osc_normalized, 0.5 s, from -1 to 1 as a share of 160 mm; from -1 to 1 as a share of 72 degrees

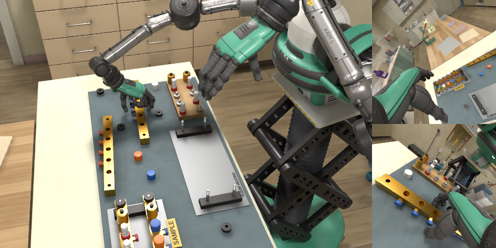R 515 -268 33, -1 -1 -100, -99 15 1, 63, tips 15 8 124, 24 86 126, 6 86 125, -10 40 66, -21 39 59. L 430 273 471, 0 0 -100, -100 0 0, 96, tips 15 12 123, 21 -106 124, 4 -106 125, -13 -107 122, -28 -104 102. Base. Camera 746 889 945, -26 -72 -65, -94 34 0

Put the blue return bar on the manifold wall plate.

[0.001, -0.001, -0.017, 0.000, 0.000, 0.000, 0.05, 0.000, 0.026, 0.000, 0.000, -0.045, 0.000, 0.000, -0.044, 0.000, 0.000, 0.000, 0.000, 0.000, 0.000, 0.000, 0.000, 0.000, 0.000, 0.000, 0.000, 0.000, -1.00, 0.000, 0.000, 0.000, 0.000, 0.000, 0.000, 0.000, 0.000, 0.000, 0.000, 0.000, 0.000, 0.000, 0.000, 0.000, 0.000, 0.000, 0.000]
